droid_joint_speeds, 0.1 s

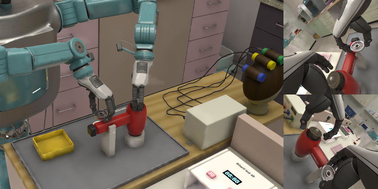R joints 114 1 -100 103 -118 81 -81, 473 84 159, 2 0 -100, 99 13 2, 38, tips 15 19 124, 21 72 125, 4 72 125. L joints 122 57 -110 111 96 -47 5, 524 195 183, 0 0 -100, -68 73 0, 62, tips 15 -8 124, 21 -85 126, 4 -85 125. Torso joints 229. Base. Camera 1184 -571 855, -54 65 -54, 74 67 7

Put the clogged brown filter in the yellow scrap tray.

[0.00, 0.00, 0.00, 0.00, 0.00, 0.00, 0.00, 0.76, 0.000, 0.000, 0.000, 0.000, 0.000, 0.000, 0.000, 0.000, 0.000, 0.00, 0.00, 0.00, 0.00, 0.00, 0.00, 0.00, 0.58, 0.000, -0.020, 0.000, 0.000, 0.032, 0.000, 0.000, 0.027, 0.000, 0.000, 0.000, 0.000, 0.00]
